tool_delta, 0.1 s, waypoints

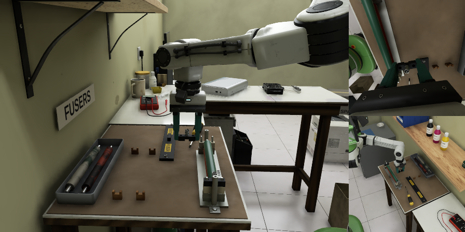R 36 299 761, 0 100 0, -100 0 4, 47. Base. Camera 398, 0 31 95, 100 0 0

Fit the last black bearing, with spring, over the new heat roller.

R432443500500500499490 B500500500
